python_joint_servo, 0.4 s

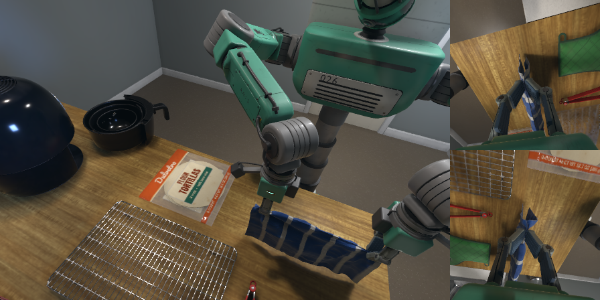R joints 111 13 63 69 -63 -77 -43, 610 -114 165, 0 0 -100, -100 -2 0, 3. L joints 103 18 77 72 -76 -85 -37, 605 127 163, 0 0 -100, 100 2 0, 4. Torso joints 388. Base. Camera 931 -100 634, -67 -27 -69, -43 90 6
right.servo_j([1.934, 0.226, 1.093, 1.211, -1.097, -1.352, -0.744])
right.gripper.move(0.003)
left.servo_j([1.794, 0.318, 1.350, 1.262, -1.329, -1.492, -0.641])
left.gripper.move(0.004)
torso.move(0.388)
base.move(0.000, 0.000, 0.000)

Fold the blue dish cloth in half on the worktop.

right.gripper.move(0.005)
left.gripper.move(0.007)
